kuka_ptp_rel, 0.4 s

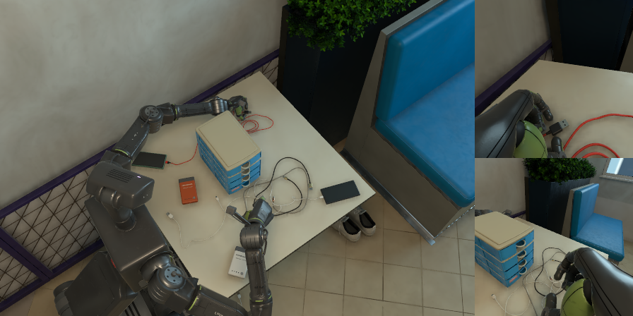R joints 56 51 -27 129 80 -82 55, 407 -122 257, -7 50 -86, 95 29 9, 11, tips 18 28 107, 18 66 108, 6 43 74, -10 40 66, -21 39 60. L joints 75 41 -94 51 56 -36 89, 710 390 -3, 34 -30 -89, -67 -74 -1, 15, tips 17 -26 106, 17 -68 108, 6 -44 74, -10 -41 66, -21 -39 60. Torso joints 310. Base. Camera 33 -714 1812, 25 44 -86, 85 -52 -2

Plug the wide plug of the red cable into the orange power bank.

R: PTP_REL {A1 0.02, A2 -0.05, A3 -0.05, A4 -0.08, A5 -0.03, A6 -0.01, A7 -0.04}
R: GRIP(11.5)
L: PTP_REL {A1 -0.19, A2 -0.48, A3 0.07, A4 -0.92, A5 0.38, A6 0.33, A7 -0.52}
L: GRIP(8.0)
L: SET_thumb({thumb_x 0.5, thumb_y -5.4, thumb_z -0.4})
L: SET_index({index_x 0.0, index_y 5.1, index_z -0.1})
